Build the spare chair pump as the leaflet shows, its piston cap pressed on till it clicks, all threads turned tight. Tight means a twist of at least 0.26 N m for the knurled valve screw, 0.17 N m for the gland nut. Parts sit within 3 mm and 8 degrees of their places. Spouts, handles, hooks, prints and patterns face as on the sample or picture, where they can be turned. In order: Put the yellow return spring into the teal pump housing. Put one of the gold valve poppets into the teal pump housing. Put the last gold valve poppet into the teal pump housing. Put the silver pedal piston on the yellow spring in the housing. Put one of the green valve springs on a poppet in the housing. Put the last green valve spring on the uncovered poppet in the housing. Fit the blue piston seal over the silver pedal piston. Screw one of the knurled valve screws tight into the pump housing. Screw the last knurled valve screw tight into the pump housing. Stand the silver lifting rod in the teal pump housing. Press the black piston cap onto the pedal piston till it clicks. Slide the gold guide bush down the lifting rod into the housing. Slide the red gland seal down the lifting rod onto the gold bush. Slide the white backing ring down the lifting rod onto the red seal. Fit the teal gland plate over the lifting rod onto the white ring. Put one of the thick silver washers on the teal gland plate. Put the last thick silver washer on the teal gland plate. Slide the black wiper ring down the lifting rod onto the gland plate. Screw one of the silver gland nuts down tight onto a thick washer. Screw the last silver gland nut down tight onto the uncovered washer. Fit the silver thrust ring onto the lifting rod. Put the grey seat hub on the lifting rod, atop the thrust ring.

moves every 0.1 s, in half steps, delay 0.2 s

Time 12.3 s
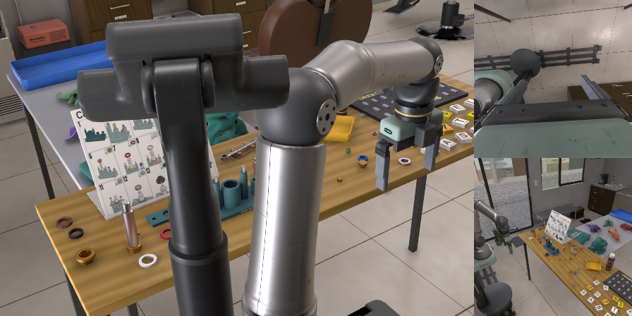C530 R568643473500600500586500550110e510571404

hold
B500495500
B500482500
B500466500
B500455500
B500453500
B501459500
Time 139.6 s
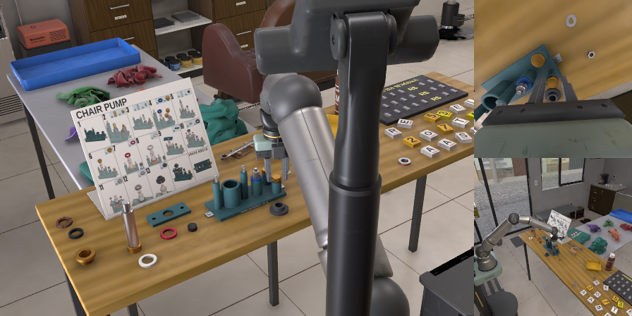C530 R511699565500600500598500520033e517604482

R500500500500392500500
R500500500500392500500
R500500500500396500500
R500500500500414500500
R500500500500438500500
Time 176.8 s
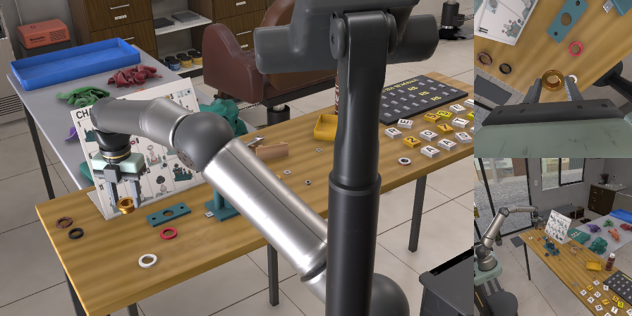C530 R422681522500600500597500475046e478605453

R585460547
R585464547
R586470549
R589478552
R590482550
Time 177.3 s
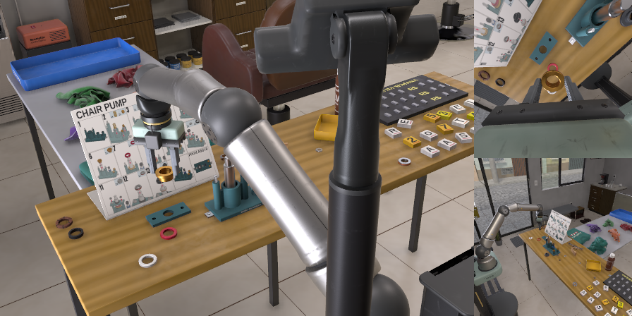C530 R445669535500600500597500475046e489598457

R589486549
R586490549
R576494545
R563500535
R542506523
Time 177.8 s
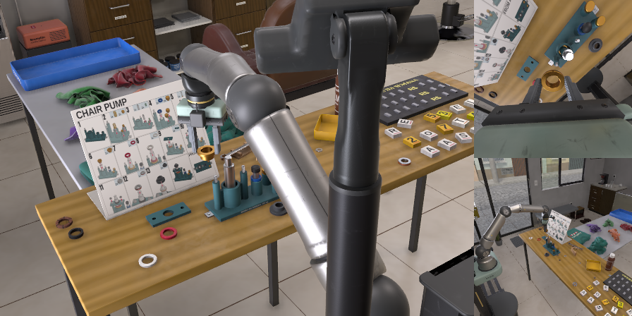C530 R470665548500600500597500475046e499596463

R522508512
R507506504
hold
R501500501
hold
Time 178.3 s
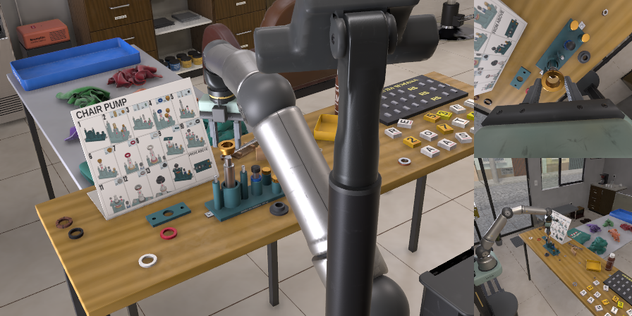C530 R480666554501600500597499475046e503597467

hold
hold
R499508499
R499520499500500503500
R499532499e492506500
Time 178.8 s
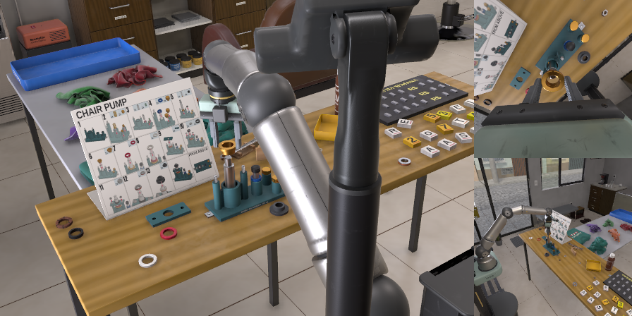C530 R480666554501600500597499475046e503597467

R500538500
R499534499
R500526500
R500526500
R500534500
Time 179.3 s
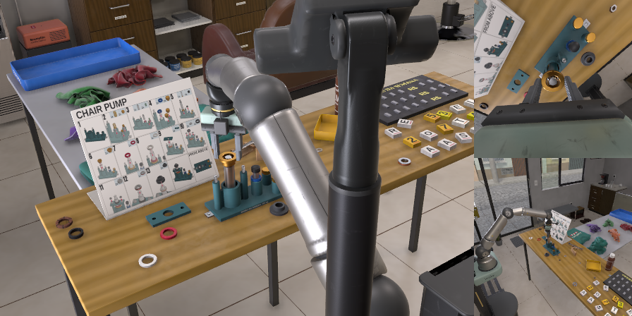C530 R480675554499600500597501475046e502598468

R500544500
R500550500
R500544500
R500534500
R500524500
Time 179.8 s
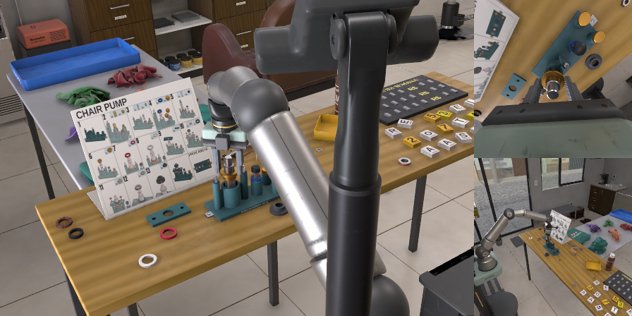C530 R480687554499600500597501475046e500601469

R500520500
R500518500
R500526500
R500528500
R500530500
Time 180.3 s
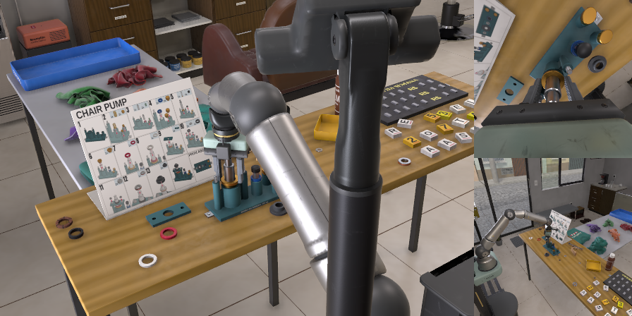C530 R480692554499600500597501475046e499602471

R500532500
R500530500
R500532500
hold
hold
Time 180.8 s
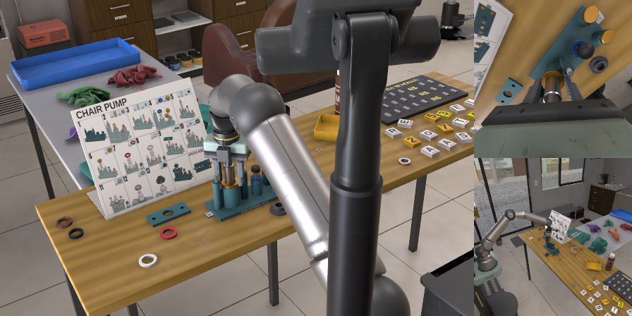C530 R480694554500600500597501475046e499603471

R499524499
R499516499
R499508499
R499502499499500499511
R499500499
R500496500
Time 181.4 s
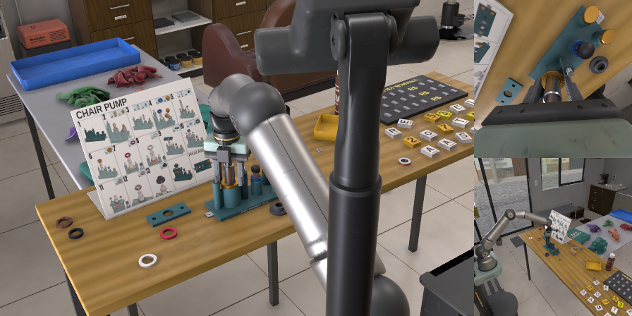C530 R480694554499600500597501475052e499603471

R500488500
R500478500
R500456500
R500436500
R499416499
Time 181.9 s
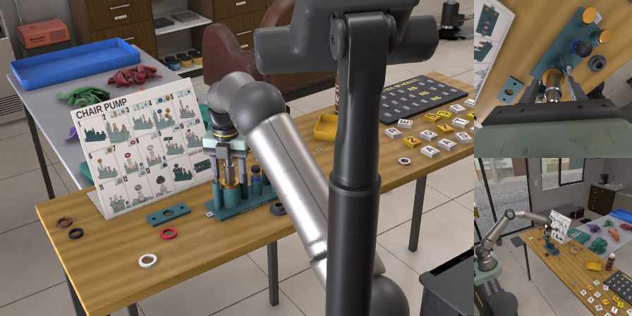C530 R480690554500600500597500475057e499602470

R491410495
R463428475
R432458452
R417486443
R417506443
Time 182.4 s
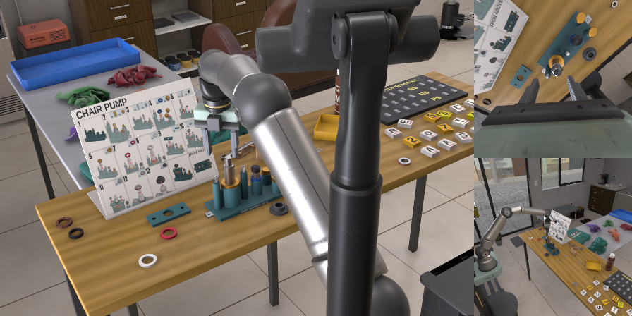C530 R475670550500600500597500475057e501597466

R419528445
R425548448
R434564454e461514480
R440574459
R448584464
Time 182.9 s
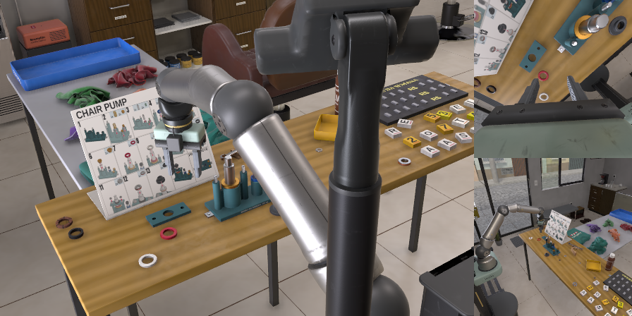C530 R452676535500600500597500475057e493596457

R460586473
R471582481
R484570488
R493548496
R499528499
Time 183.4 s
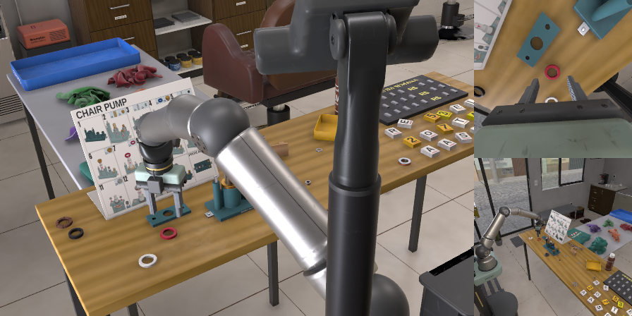C530 R441698527500600500597500475057e483602456

R500514500
hold
hold
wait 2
R500506500
R501516499
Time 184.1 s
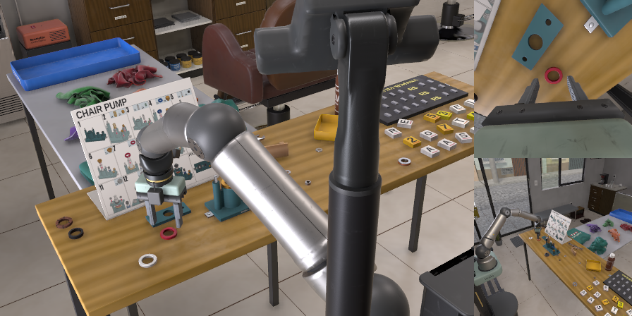C530 R440704527500600500597500475057e481605457

R501528499
R500532500
R500528500
R500520500
hold
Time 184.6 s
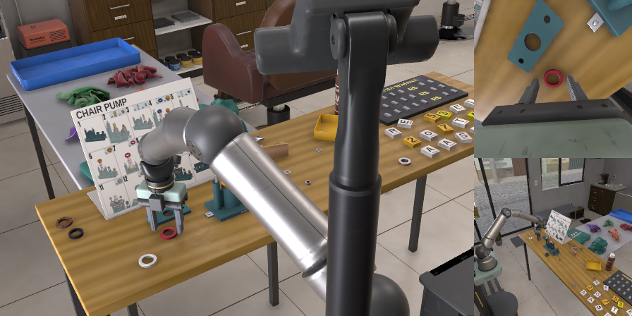C530 R441709527500600500597500475057e480607458

hold
R500500500500502500484
hold
hold
hold
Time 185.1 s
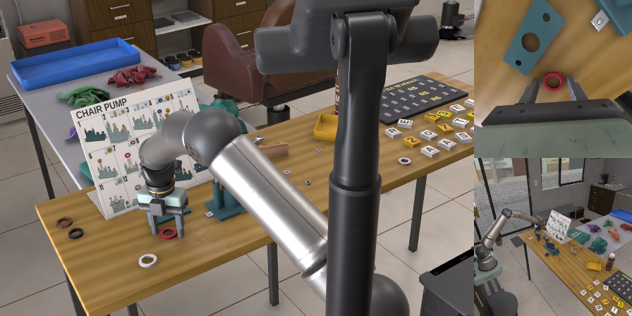C530 R441712527500600500597500474048e480608459

hold
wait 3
R500500500500500500504
hold
hold
hold
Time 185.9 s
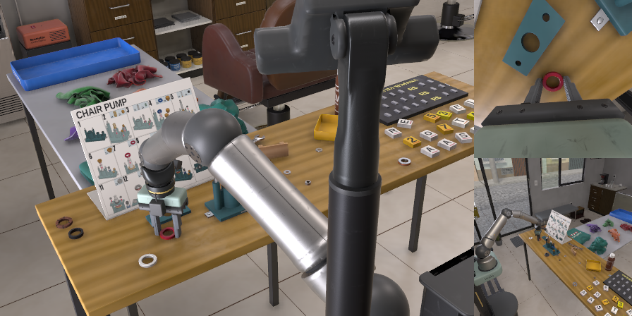C530 R441712527500600500597500474045e480608459

R500500500500500500495
hold
hold
hold
hold
hold
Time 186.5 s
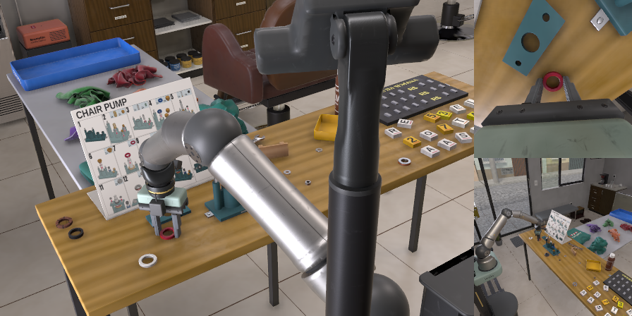C530 R441712527500600500597500474041e480608459

R501494501
R501484501
R509466505
R519448512500498500500
R532432522
R543420530500498500500
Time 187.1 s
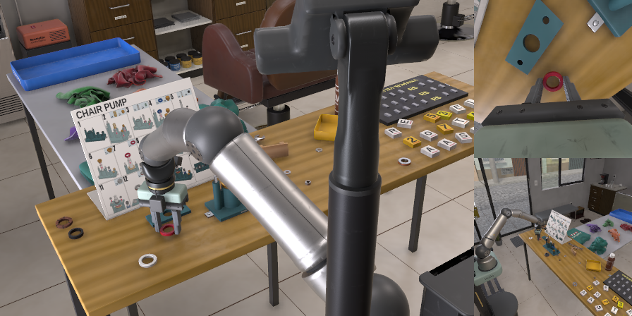C530 R441708527500600500597500474041e481606458

R550414534
R553414537499498501500
R556418540
R563424544500498500500
R570434548501496499500
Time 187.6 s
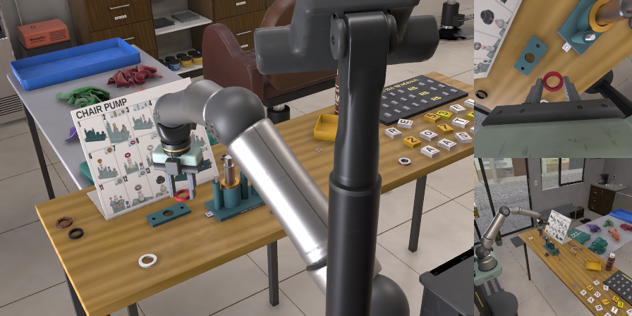C530 R453686535499600500597501476041e491598458

R576448553
R575466552500498500500
R566480546e519508526
R550494534500498500500
R530508520
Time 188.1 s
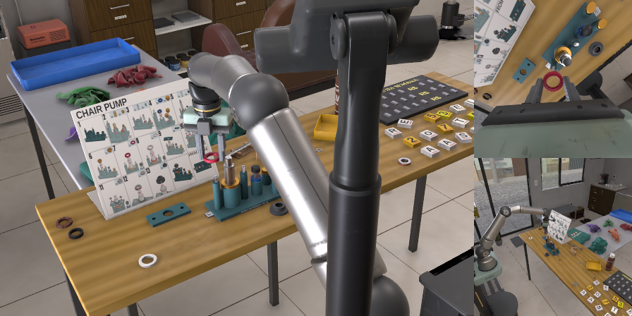C530 R473670549499600500598501478041e501595464

R516510510
R503506503
hold
hold
hold
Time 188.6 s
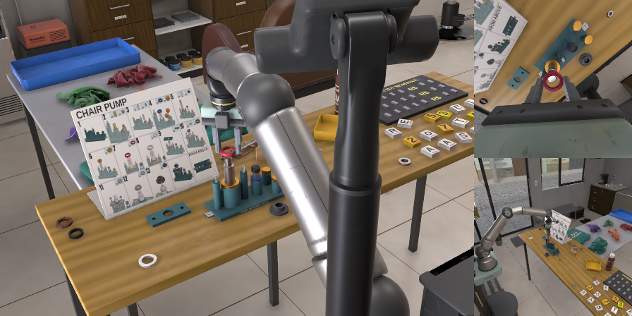C530 R481670554499600500598501479041e503597467

hold
R500508500
R499520499499498499500
R497532500
R497538500500500500500
R500530500500502500500
